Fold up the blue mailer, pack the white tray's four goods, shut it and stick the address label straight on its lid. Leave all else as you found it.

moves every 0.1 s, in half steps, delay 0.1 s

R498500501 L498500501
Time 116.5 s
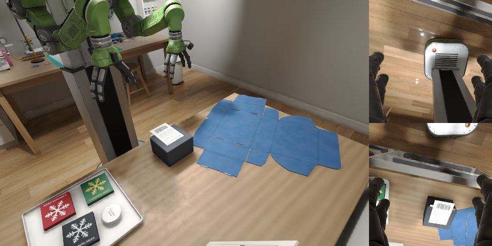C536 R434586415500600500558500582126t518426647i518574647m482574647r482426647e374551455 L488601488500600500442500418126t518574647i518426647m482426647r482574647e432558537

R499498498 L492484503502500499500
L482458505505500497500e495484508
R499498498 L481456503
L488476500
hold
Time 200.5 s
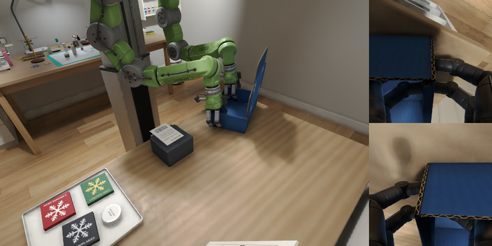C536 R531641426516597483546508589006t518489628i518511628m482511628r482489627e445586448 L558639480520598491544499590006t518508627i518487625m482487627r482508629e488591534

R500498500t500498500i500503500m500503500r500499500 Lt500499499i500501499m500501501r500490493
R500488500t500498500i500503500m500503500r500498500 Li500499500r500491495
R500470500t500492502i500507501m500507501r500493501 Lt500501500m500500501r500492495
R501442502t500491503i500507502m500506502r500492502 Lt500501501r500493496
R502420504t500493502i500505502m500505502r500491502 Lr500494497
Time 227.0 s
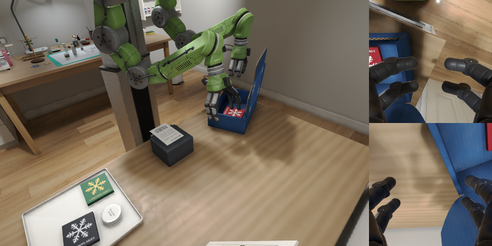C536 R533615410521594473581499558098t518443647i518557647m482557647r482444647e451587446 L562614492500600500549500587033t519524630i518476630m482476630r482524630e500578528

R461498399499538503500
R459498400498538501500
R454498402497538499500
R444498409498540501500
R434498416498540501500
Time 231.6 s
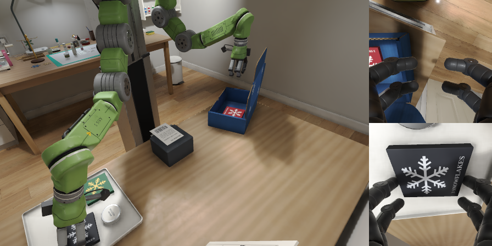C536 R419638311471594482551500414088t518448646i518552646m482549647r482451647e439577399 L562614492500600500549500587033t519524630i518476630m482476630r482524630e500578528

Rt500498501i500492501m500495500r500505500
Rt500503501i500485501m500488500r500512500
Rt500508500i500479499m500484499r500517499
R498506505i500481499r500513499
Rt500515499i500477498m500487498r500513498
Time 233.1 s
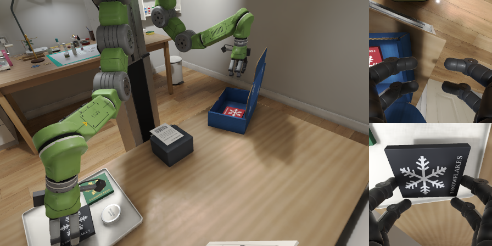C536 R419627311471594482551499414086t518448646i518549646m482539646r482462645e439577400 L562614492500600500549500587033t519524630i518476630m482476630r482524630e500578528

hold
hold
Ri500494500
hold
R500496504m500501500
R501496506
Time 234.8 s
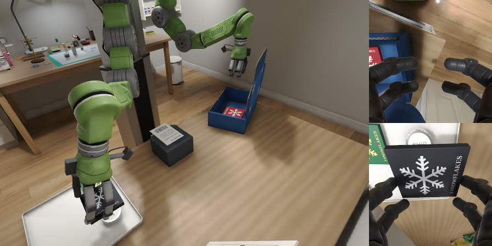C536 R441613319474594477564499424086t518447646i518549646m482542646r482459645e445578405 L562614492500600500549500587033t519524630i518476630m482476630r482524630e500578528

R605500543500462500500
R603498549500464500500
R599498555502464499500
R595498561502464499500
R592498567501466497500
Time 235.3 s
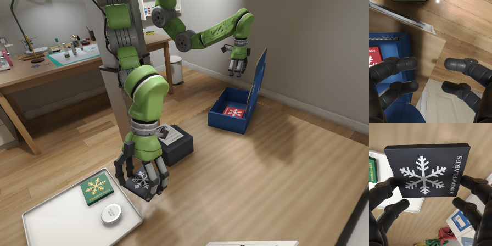C536 R468613331482594471586500449086t518447646i518549646m482542646r482459645e452581416 L562614492500600500549500587033t519524630i518476630m482476630r482524630e500578528

R590498568499466498500e512506543
R590498568500466500500e512502539
R589500571502466499500e510504535
R585500572502466499500e509506533
R583498576501464497500e506506532
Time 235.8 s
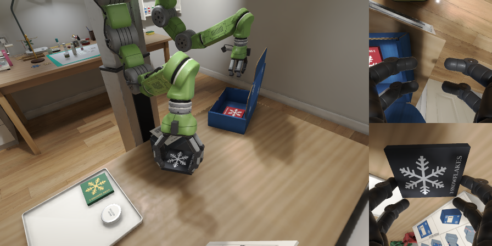C536 R490613347491594467597501475086t518447646i518549646m482542646r482459645e455583427 L562614492501600500549500587033t519524630i518476630m482476630r482524630e499578528

R578498580501462497500e504504531
R577498583502462499500e503504530
R575498584500462500500e504502527
R572500586500462500500e505502524
R568500587502464499500e502504523
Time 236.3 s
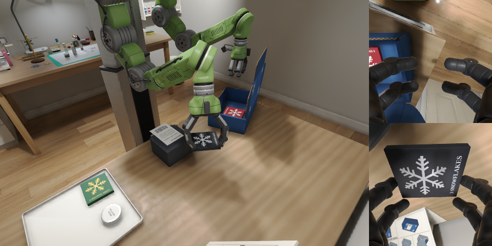C536 R514613370503594465599501512086t518447646i518549646m482542646r482459645e456584435 L562614492500600500549500587033t519524630i518476630m482476630r482524630e499578528

R557498592501464497500e496504524
R545498600501462497500e487504528
R535498607502462499500e482504528
R534498608502462499500e485504525
R534500605502462499500e487500519 Le502502499
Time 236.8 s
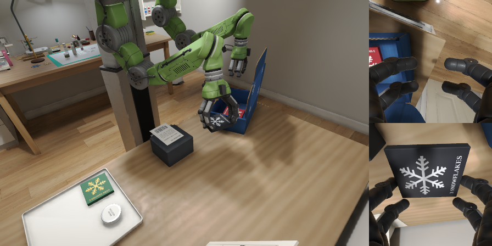C536 R528613396515594469590501544086t518447646i518549646m482542646r482459645e454586443 L562614492500600500549500587033t519524630i518476630m482476630r482524630e499577528

R536500605502462499500
R544500603502462499500
R551500598502462499500
R559500596502462499500
R560500593502464499500
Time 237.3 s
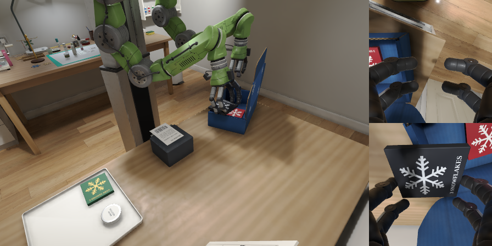C536 R540613423524594475570501572086t518447646i518549646m482542646r482459645e454586447 L562614492500600500549500587033t519524630i518476630m482476630r482524630e500578528

R561502591502464499500
R555508584502464499500
R542530566502474499500
R528556544502484499500
R514578520502492499500
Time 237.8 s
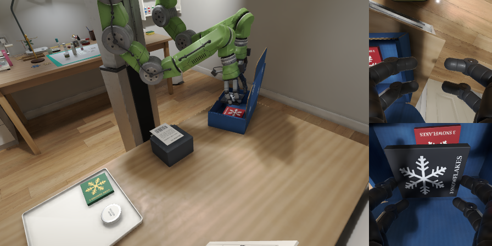C536 R554618444530594483547501588086t518447646i518549646m482542646r482459645e463585450 L562614492500600500549500587033t519524630i518476630m482476630r482524630e500578528

R504586505
R497572499
R496550497
hold
R497502499t500502500i500496500
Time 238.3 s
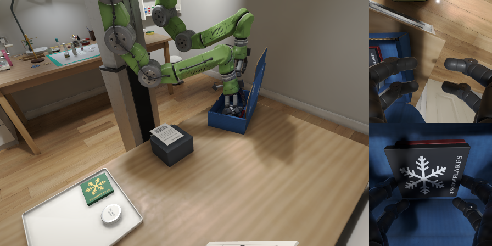C536 R555635446530594485545500589086t518447646i518549646m482542646r482459645e460588450 L562614492500600500549500587033t519524630i518476630m482476630r482524630e499578528

Rt500501500i500499500
Rt500499500i500501500m500501501r500499501
Rt500499500i500501500m500502501r500498502
Rt500498500i500502500m500502501r500498502
Rt500497500i500503500m500503500r500497501
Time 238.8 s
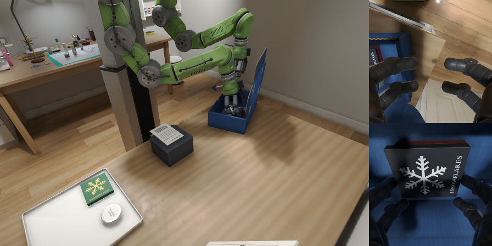C536 R555635446530594485545500589089t518446646i518550646m482543647r482457646e460588450 L562614492500600500549500587033t519524630i518476630m482476630r482524630e499578528

Rt500495500i500505500m500507500r500493500
Ri500507500m500512500r500488500
Rt500499500i500504500r500489500
Rt500501500
Rt500502501
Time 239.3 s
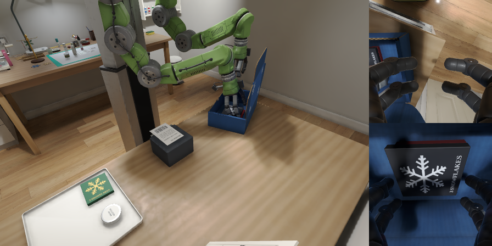C536 R555635446530594485545500589100t518441646i518557646m482554647r482446647e460588450 L562614492500600500549500587033t519524630i518476630m482476630r482524630e499578528

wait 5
R497498499
R496500497
hold
hold
R500498500
hold
R497474499
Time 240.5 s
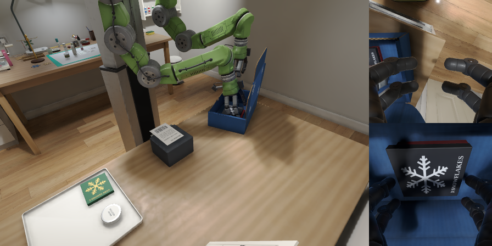C536 R555635445530594485545500589098t518443647i518557646m482556647r482444647e460588450 L562614492500600500549500587033t519524630i518476630m482476630r482524630e499578528

R496430497
R489408485t500501500i500499500r500501500
R475420465500502500500
R458448440500506500500
R444472418500508500500
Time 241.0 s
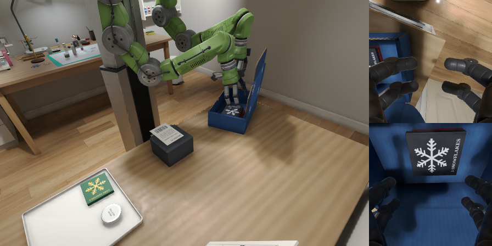C536 R553620442531594485545500589097t518443647i518556646m482556647r482444647e460586450 L562614492500600500549500587033t519524630i518476630m482476630r482524630e500578528

R435488405498508501500
R433492401499508503500
R433494401499510503500
R435494400498510501500
R435496400498510501500
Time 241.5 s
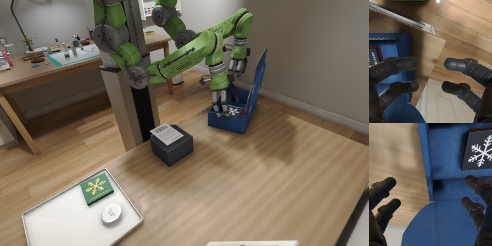C536 R537615418530594483552499586097t518444647i518556646m482556647r482444647e450587446 L562614492500600500549500587033t519524630i518476630m482476630r482524630e500578528

R437498399498510501500
R438500397498510501500
R438500397498510501500
R433500401498510501500
R427500406498510501500
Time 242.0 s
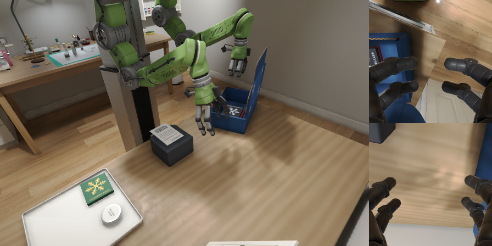C536 R521615392528594481558499581097t518444647i518556646m482556647r482444647e446587445 L562614492500600500549500587033t519524630i518476630m482476630r482524630e500578528

R420500414498512501500
R412500422498512501500
R405500426499510503500
R404500428499510503500
R402500434498510501500
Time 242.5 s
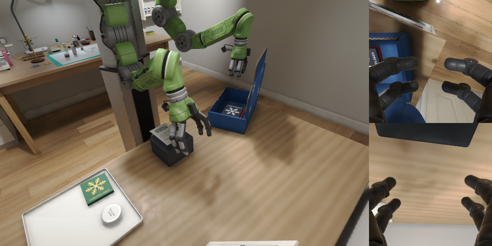C536 R500615370527594478565499576097t518444647i518556646m482556647r482444647e444586442 L562614492500600500549500587033t519524630i518476630m482476630r482524630e500578528

R397500442498510501500
R391500452499510503500
R388500460499510503500
R386500465498510501500
R385502468498510501500
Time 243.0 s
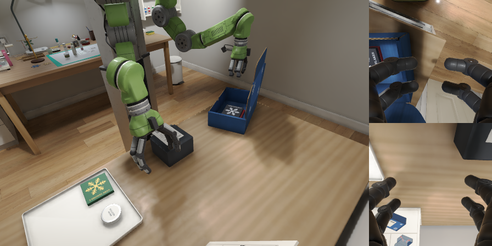C536 R473615355525594476571499570097t518444647i518556646m482556647r482444647e442586439 L562614492500600500549500587033t519524630i518476630m482476630r482524630e500578528

R386506479499510503500
R385512495499510503500
R385520510501510502500
R386526521501512502500
R387528527501512502500
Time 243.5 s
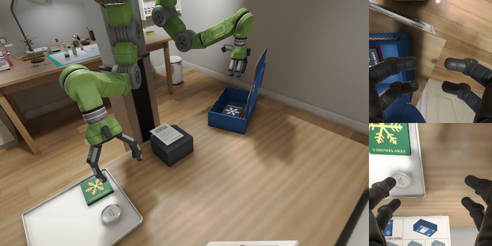C536 R446617351523594474576499565097t518444647i518556646m482556647r482444647e439586439 L562614492500600500549500587033t519524630i518476630m482476630r482524630e500578528

R388528529499510503500
R411522522499508503500
R452512512
hold
hold
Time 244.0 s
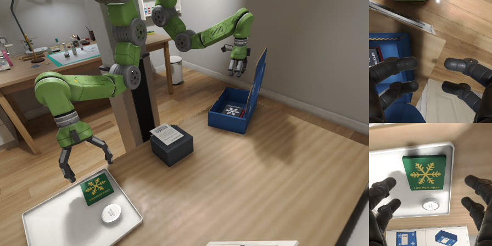C536 R420623356520594472581500558097t518444647i518556646m482556647r482444647e437586442 L562614492500600500549500587033t519524630i518476630m482476630r482524630e500578528

hold
R499498503500500500500
R499502498t500502500i500496501m500498500r500503500
R506522475t500504500m500496500r500504500
R514544451i500496500
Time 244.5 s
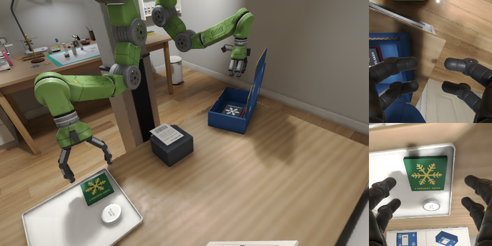C536 R420623356520594472582500558097t518444647i518556646m482556647r482444647e437586441 L562614492500600500549500587033t519524630i518476630m482476630r482524630e500578528

R515548447i500495500m500496500r500505500
R511542457t500499500i500499500m500499500r500501500
R507532477t500501500i500497500m500497500r500504500
R503524492i500502500m500500499r500499500
R496512495
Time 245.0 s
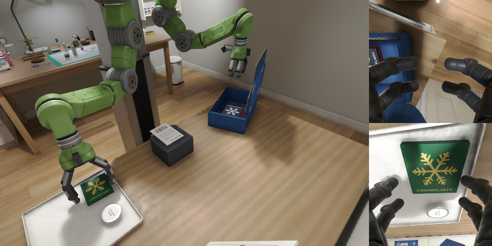C536 R423635345520594473581499558088t518447647i518551647m482552647r482450647e435587434 L562614491500600500549500587033t519524630i518476630m482476630r482524630e500578528

R488504494m500501500
R486504493
R485504492r500499500
R492504497i500496501
R502504504i500494501
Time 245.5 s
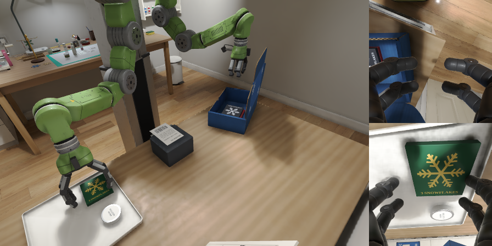C536 R421636343520594472581499558092t518448647i518556646m482552647r482449647e434587432 L562614492500600500549500587033t519524630i518476630m482476630r482524630e500578528

R505504506i500493501
R506504508498498501500i500493501
R503512507i500494501
R502518504i500495501
R499518503
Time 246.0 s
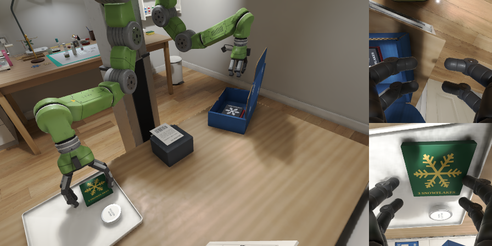C536 R422636344521594472581499559088t518448647i518552646m482552647r482448647e434587433 L562614492500600500549500587033t519524630i518476630m482476630r482524630e500578528

Rt500502500i500493501m500497500r500503500
Rt500508500i500492501m500495500r500505500
Rt500504500m500495500r500505500
Rt500502500i500492501m500495500r500505500
Rt500501500i500492501m500495499r500505499
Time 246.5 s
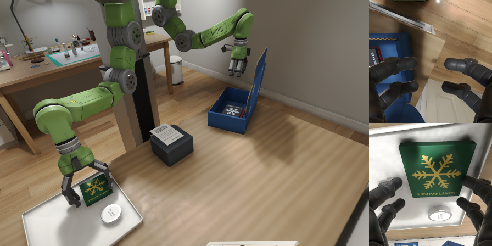C536 R422637344522594473581498558083t518453647i518551645m482549647r482452647e434587432 L562614492500600500549500587033t519524630i518476630m482476630r482524630e500578528

Rm500496498r500504498
Rt500502500i500491500
Rt500502499m500499499
Rt500503497
Rt500502500i500487500m500495499r500505499
R496512502t500501499i500491501m500500499r500500499
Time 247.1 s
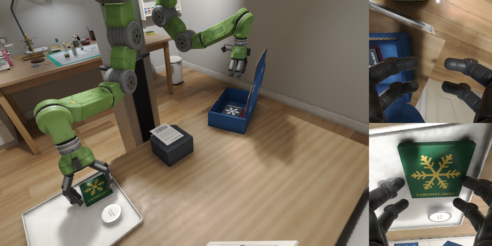C536 R423637344522594473581498558078t518457645i518550643m482542645r482458645e434587433 L562614492500600500549500587033t519524630i518476630m482476630r482524630e500578528

Ri500490501m500501500r500499500
Ri500490502
Ri500488502
Ri500487502
Ri500486502
Ri500485502
R496498500i500484501
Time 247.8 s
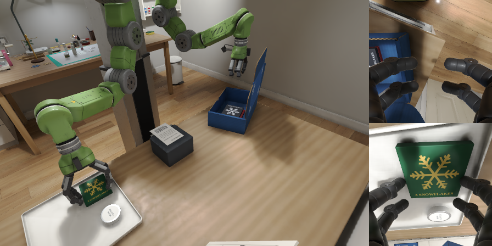C536 R423637344522594473581498558075t518457645i518548644m482542644r482458644e434587433 L562614492500600500549500587033t519524630i518476630m482476630r482524630e500578528

R496480500i500483501
R497454499
R498434501i500498500
R499450503i500507500
Ri500509500
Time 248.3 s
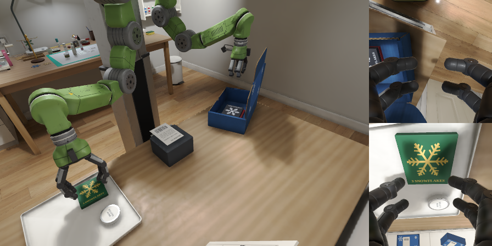C536 R422629343520594472581500558059t518457645i518532645m482542644r482458644e434586432 L562614491501600500549500587033t519524630i518476630m482476630r482524630e500578528

R499496503i500508499
hold
R498500501t500497502i500505502m500503502r500497502
R498506501t500492502i500509502m500509502r500491502
R498510501t500490502i500510502m500510502r500490502
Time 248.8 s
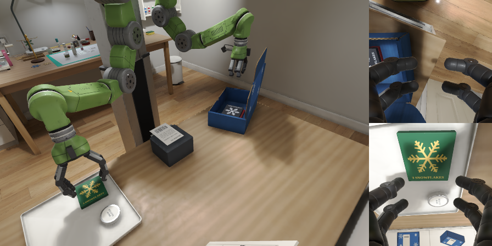C536 R422627344520594472581500559074t518455646i518544646m482544646r482455645e434586432 L562614492500600500549500587033t519524630i518476630m482476630r482524630e500578528

R496512502500502500500t500493500
R496512502i500504500
R496514502
R496514500
R496514500
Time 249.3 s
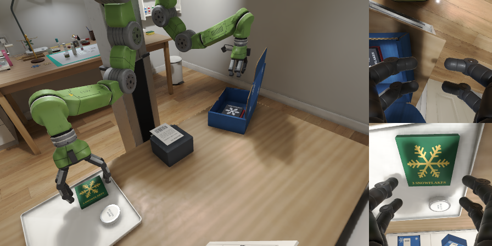C536 R422631343520594472581500558091t518447646i518553647m482553647r482447647e434586432 L562614492500600500549500587033t519524630i518476630m482476630r482524630e500578528

R498514501
R499518503
R499522503
R498526501
R498524501
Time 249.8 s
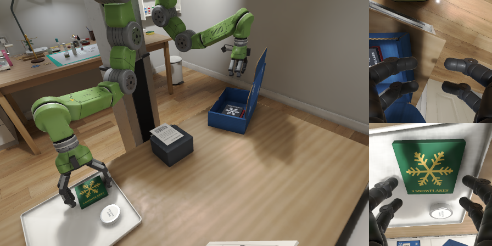C536 R421636343520594472581500558091t518447646i518553647m482553647r482447647e434587432 L562614492500600500549500587033t519524630i518476630m482476630r482524630e500578528

R499516503
hold
hold
hold
Rt500508501i500493501m500495500r500505500
Rt500508500i500489498m500490498r500510498
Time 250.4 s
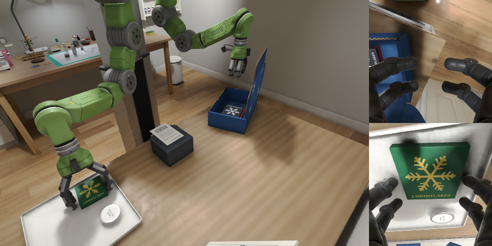C536 R421638343520594472582499558091t518447646i518554646m482553647r482447647e434587432 L562614492500600500549500587033t519524630i518476630m482476630r482524630e500578528

R499506503
Rt501503500i500494501m500495499r500505499
Rt501499500i500494500m500496500r500504500
Rt501504501i500487500m500490500r500510500
Rt500510500i500482499m500484499r500516499
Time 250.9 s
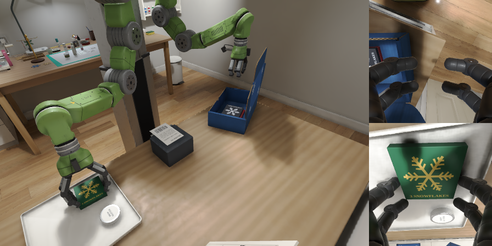C536 R421638343520594472581500558079t518450646i518545645m482542645r482458645e434587432 L562614492500600500549500587033t519524630i518476630m482476630r482524630e500578528

R501506502500502500500t500513500i500480498m500484498r500516498
Rt500515500i500481497m500489497r500511497
Rt500515499i500480494m500494495r500506495
Rt500514499
hold
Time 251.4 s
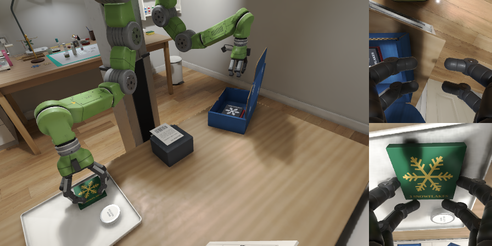C536 R421638343519594472582500557076t518451646i518543644m482524642r482476642e434587433 L562614492500600500549500587033t519524630i518476630m482476630r482524630e500578528

hold
Rt500513500i500482497m500502501r500498501
R499496503t500512500i500483497m500503501r500497501
R499482503i500484498
R498458501t500513500i500483498m500501500r500499500
R499434503t500515500m500499500r500501500
